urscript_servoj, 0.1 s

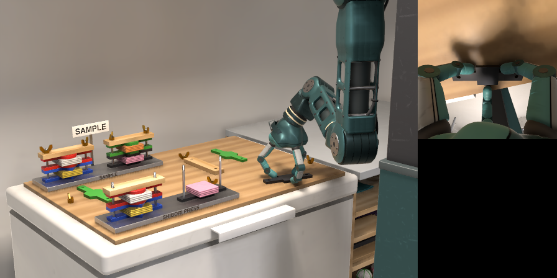R joints 34 -8 119 38 -95 117, 339 -93 17, 0 0 -100, -79 -61 0, 53, tips 0 -35 140, 30 17 140, -30 17 140. Torso joints 747. Base. Camera -779 1239 618, 70 -66 -27, -69 -73 -1
servoj([0.5892, -0.1394, 2.0711, 0.6554, -1.6511, 2.0408])
rq_move(164)
set_thumb([0.000, -0.035, 0.140])
set_index([0.030, 0.017, 0.140])
set_middle([-0.030, 0.017, 0.140])
set_torso([0.747])
set_base([0.000, 0.000, 0.0000])

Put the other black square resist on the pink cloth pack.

servoj([0.5979, -0.1387, 2.0621, 0.6684, -1.6535, 2.0259])
rq_move(178)
set_thumb([0.000, -0.030, 0.136])
set_index([0.026, 0.015, 0.136])
set_middle([-0.026, 0.015, 0.136])
